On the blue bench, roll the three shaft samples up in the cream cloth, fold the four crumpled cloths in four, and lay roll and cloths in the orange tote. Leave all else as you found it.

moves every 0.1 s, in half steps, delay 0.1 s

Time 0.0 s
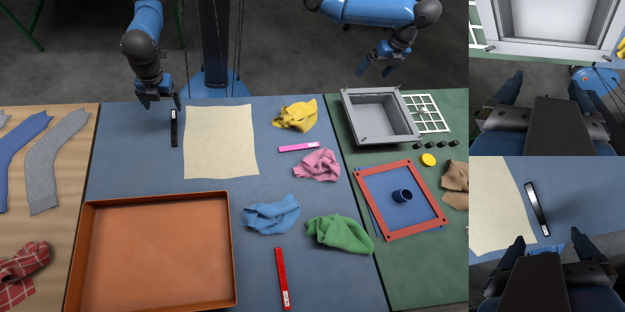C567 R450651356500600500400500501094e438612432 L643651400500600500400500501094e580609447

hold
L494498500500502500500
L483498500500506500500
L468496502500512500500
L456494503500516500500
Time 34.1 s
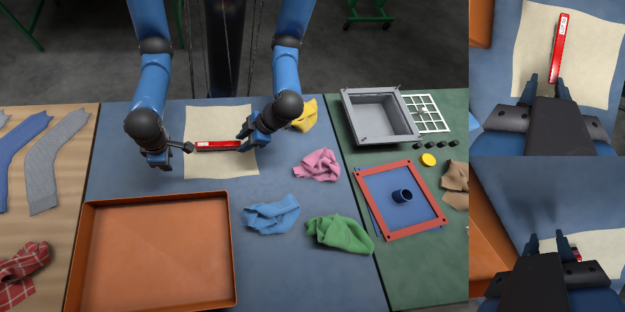C567 R458662310500600500493500600036e448621387 L515659325459591497493500600037e552624405

R557506492 L516508464503500469500
R557506492 L516508464503500469500
R557510492 L517516463502500467500
R553514492 L516526464501500470500
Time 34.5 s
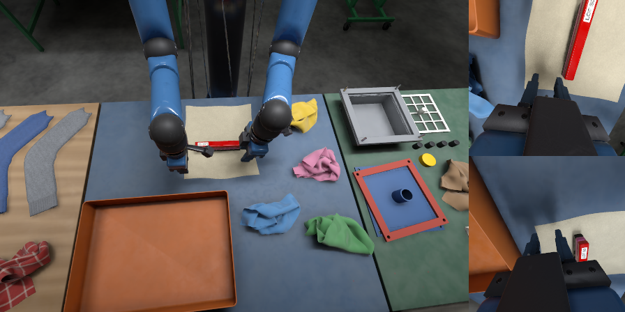C567 R471664308500600500493500600034e452620385 L518661317481598499493500600034e549622394

R536522494 L512534470501500476500
R518528497 L508540477501500482500
R506524500 L503534486500500489500
R501516502 L501522491500500494500
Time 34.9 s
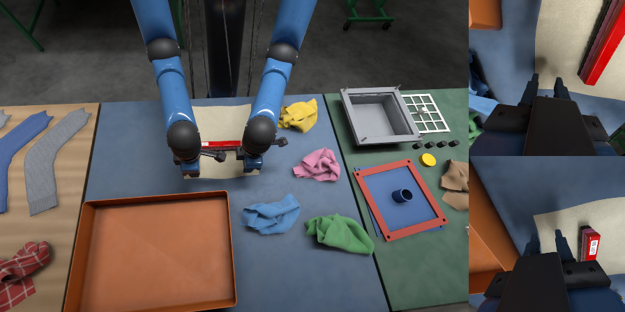C567 R477669307500600500493500600034e455619383 L521669311498600501493499600034e545620387

hold
R500502500 L502502499
R500500500
hold
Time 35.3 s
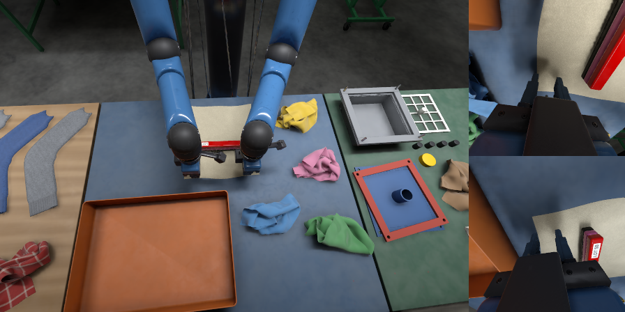C567 R477671307500600500493500600034e455619383 L521671310500600500493500600034e545620385

hold
R500502500 L498502501
R500506500 L498506501
R499510503 L500510500
R500512504 L500512500
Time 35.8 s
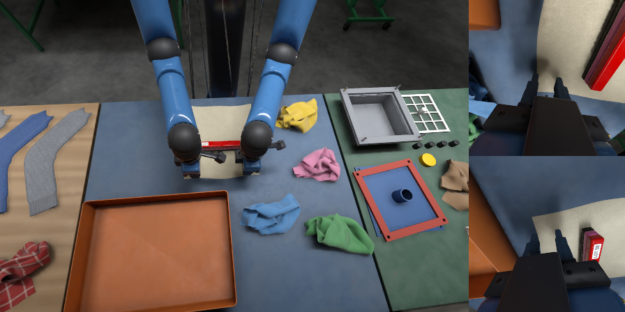C567 R477671307500600500493500600034e455619383 L521671310500600500493500600034e545620385

R500514504 L501514502
R499514503 L501514502
R499512503 L500510500
R501508502 L500506500
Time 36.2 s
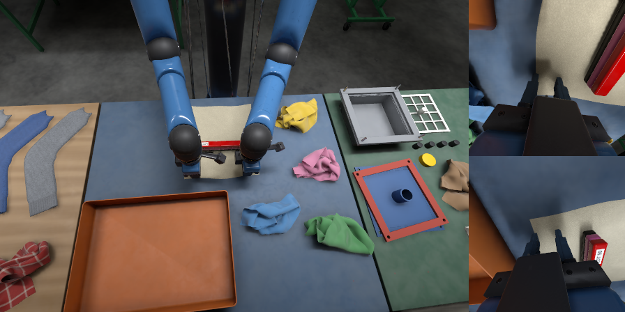C567 R477674307500600500493500600034e454619384 L521675310500600500493500600034e545620386

hold
hold
L500500500
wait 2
R500500500 L500502500
R500502500
hold
R500502500500500500497
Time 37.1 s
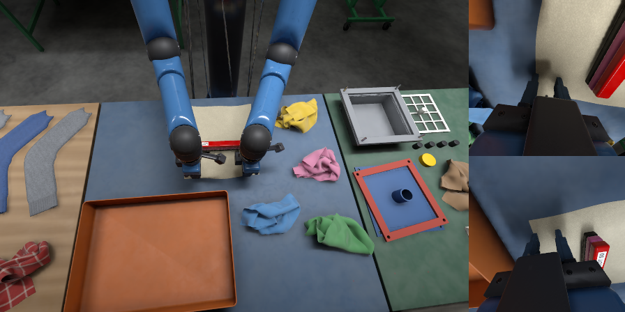C567 R477676308500600500493500600034e454619384 L521675310500600500493500600034e545620386

hold
hold
hold
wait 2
R500502500500500500495 L500502500500500500494
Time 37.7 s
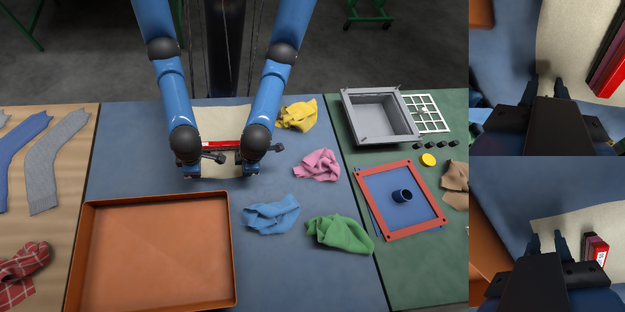C567 R477676308500600500493500600031e454619384 L521675310500600500493500600034e545620386

hold
hold
L500502500500500500492
hold
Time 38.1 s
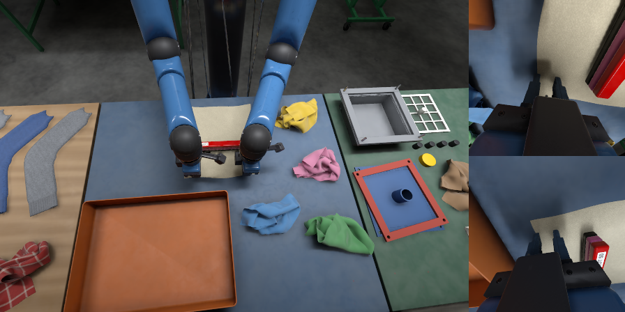C567 R477676307500600500493500600026e454619384 L521675310500600500493500600028e545620386

hold
R499502503500500500495 L501502502500500500497
R500502504 L500502504500500500497
R500502504500500500490 L500502504502500499494
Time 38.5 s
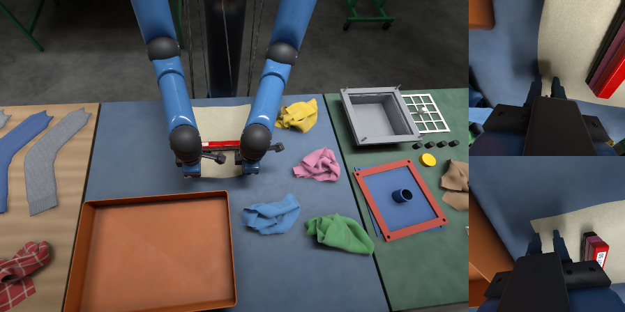C567 R477676308500600500493500600026e454619384 L521675310500600500493500600022e545620386

R500502504500500500490 L500502506
R500502506500500500490 L500502506500500500490
R500502506500500500495 L499502507
R500502504502500499492 L498502505500500500492
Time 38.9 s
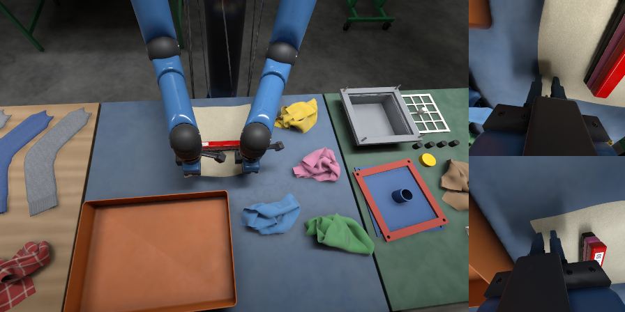C567 R477676309500600499493501600015e454620385 L521675311500600500493500600015e545620387

R498502505502500499494 L500502504500500500494
R499502507 L500502506
R498502512 L500502511502500499495
R500502511 L498502512
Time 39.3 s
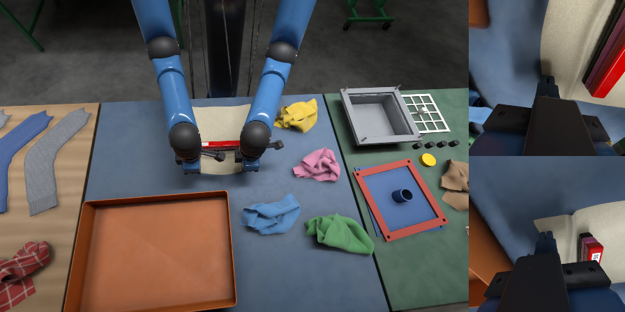C567 R477676310500600500493500600002e454620387 L521675312500600499493501600000e545621388

R500502506
hold
L501502502
hold
hold
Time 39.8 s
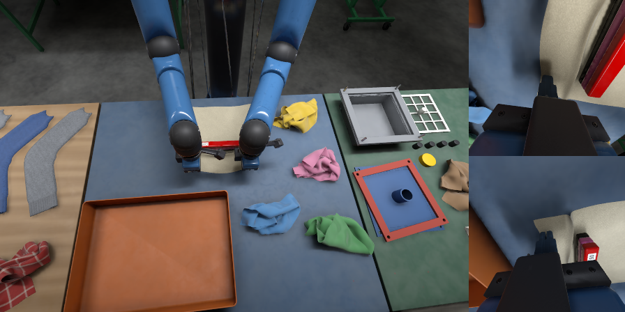C567 R477676311500600500493500600002e453620387 L521675313500600500493500600000e545621389

L501498502500500500510
L500492500500500500513
R500500500 L500486500500494500500
L500484500500486500518
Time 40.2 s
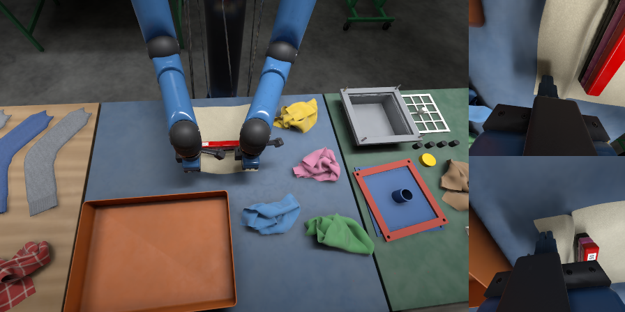C567 R477676311500600500493500600002e453620387 L521674313500600500492500600006e545621389

R500498500 L500488500500476500500
L502492499500468500505
R500496500 L502496499500464500500
R500496500500500500495 L502498499500464500504
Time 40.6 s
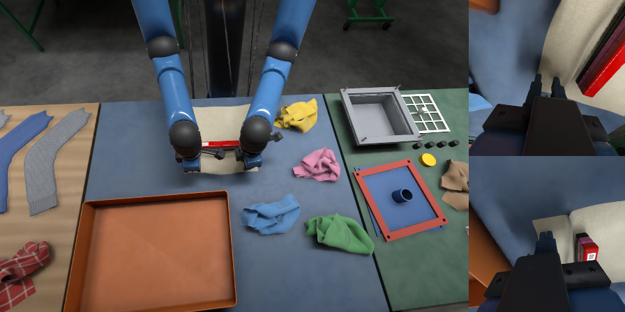C567 R477675311500600500493500600002e453620387 L521672313500600500469500595023e545621389

R500496500 L502498499500464500500
R500496500 L500498500500464500504
R500496500 L500498500500464500500
R500496500 L503498501500464500505
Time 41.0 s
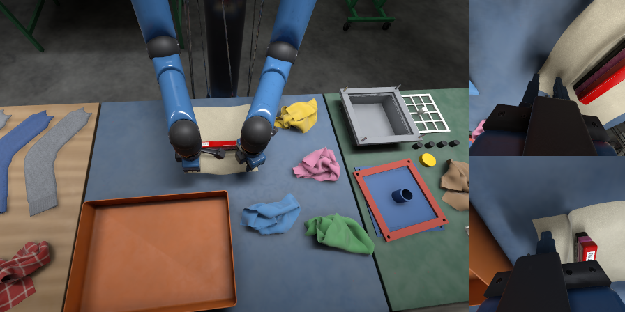C567 R477675311500600500493500600000e453620387 L521672313500600500447500585031e545621389

R500496500 L503498501500464500500
R501496502 L503498501500464500504
R501496502 L502498499500464500500
R500496500 L500500500500464500504
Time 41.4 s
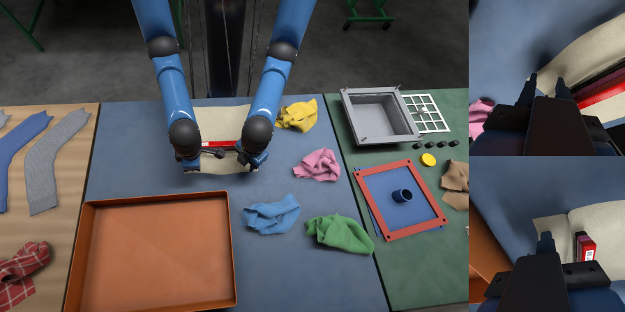C567 R477674311500600500493500600000e453620387 L522672313500600500426500567040e546621389

R500496500 L500500500500464500500
R500496500 L503500501500464500504
L503498501500464500500
R500496500 L502498499500464500504
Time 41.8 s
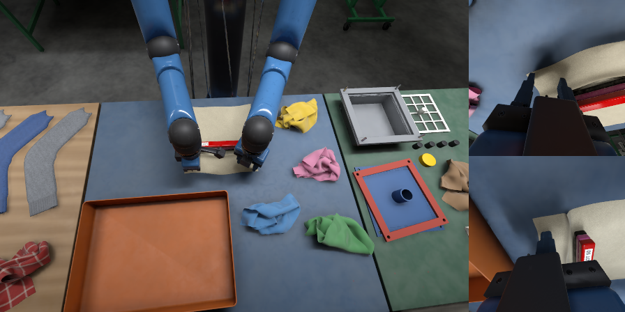C567 R477673311500600500493500600000e454620387 L522672313500600500410500544048e546621389

L502498499500464500500
R500496500 L503500501500464500504
L501500502500464500500
R500496500 L500498500500466500503
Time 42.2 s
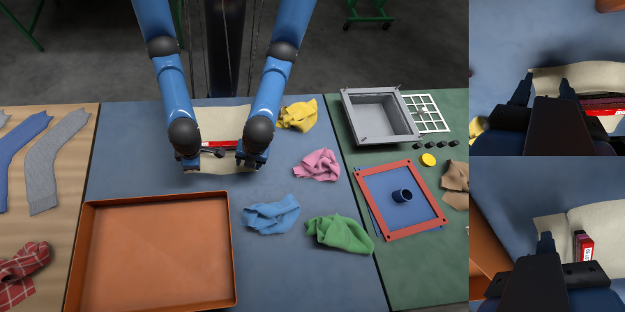C567 R477672311500600500493500600000e454620387 L522671313500600500402500518056e546621389

L502498499500470500500
L502500499500476500500
R501498502 L501500502500484500500
L500498500500490500500
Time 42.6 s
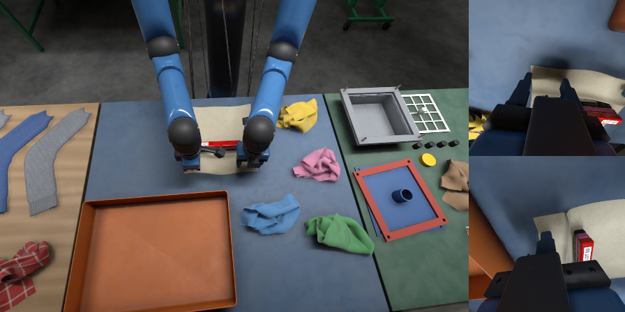C567 R477672311500600500493500600000e454620387 L523671313500600500400500497059e546621389

L500498500500494500500
hold
hold
L500502500
L498504501
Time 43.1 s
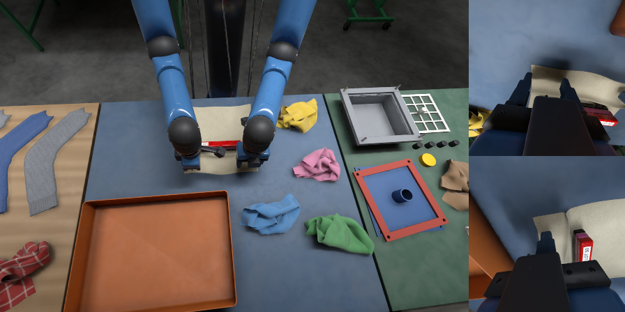C567 R477672311500600500493500600000e454620387 L523671313500600500400500493059e546621389

L496506501
L497506503
L497510503
L496512501
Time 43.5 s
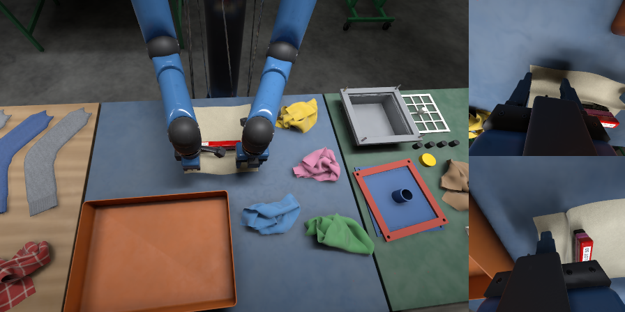C567 R477672311500600500493500600000e454620387 L522672314500600500400500493059e546621389

L498512501
L498510501
L500506500
L500504500
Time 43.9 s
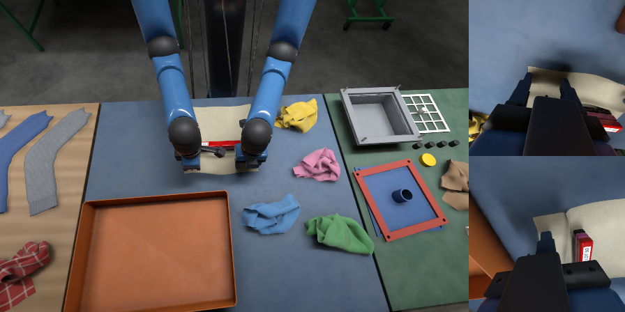C567 R477672311500600500493500600000e454620387 L522675314500600500400500493059e546621390

hold
hold
L500502500500500500493
hold
hold
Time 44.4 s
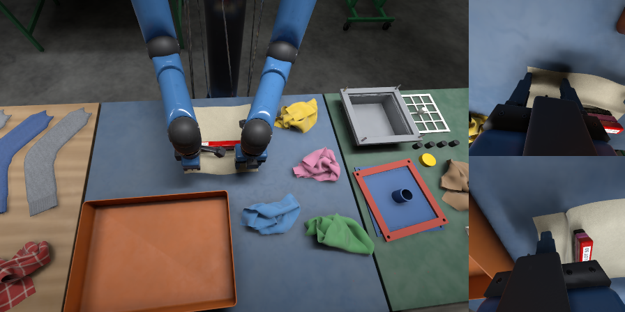C567 R477672311500600500493500600000e454620387 L522675314500600500400500493059e546621390

hold
hold
hold
L501500502500500500496
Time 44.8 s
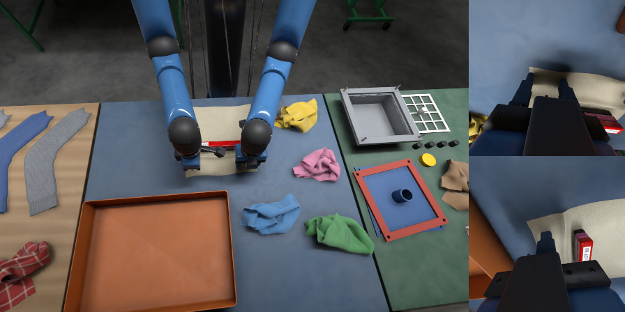C567 R477672311500600500493500600000e454620387 L522675314500600500400500493052e546621390

hold
hold
hold
L500500500500500500494
hold
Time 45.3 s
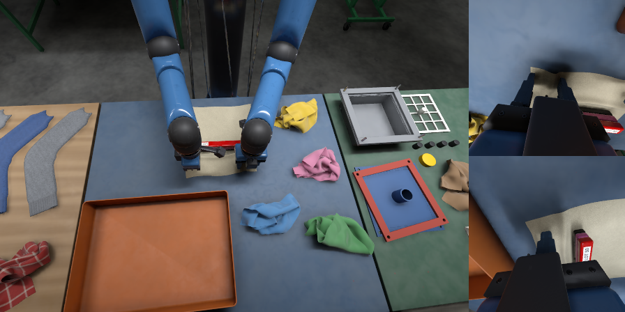C567 R477672311500600500493500600000e454620387 L522675314500600500400500493043e546621390

hold
hold
L500500500500500500496
hold
hold
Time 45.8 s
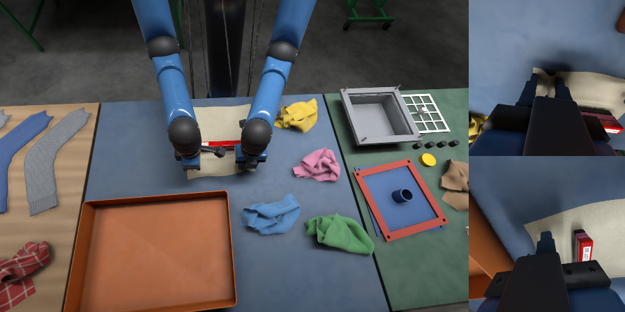C567 R477672311500600500493500600000e454620387 L522675314500600500400500493038e546621390

hold
L500502500500500500494
hold
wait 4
R500500500500496500500 L500500500500500500495
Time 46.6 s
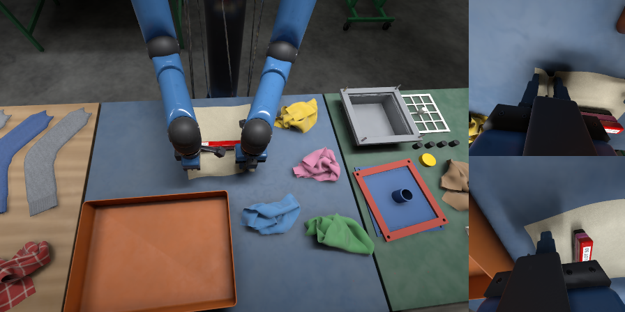C567 R477672311500600500493500600000e454620387 L522675314500600500400500493033e546621390

R500500500500492500510 L500500500500500500490
R498500501500484500507 L500502500500500500490
R498498501500478500511 L500500500500500500493
R500498500500470500500
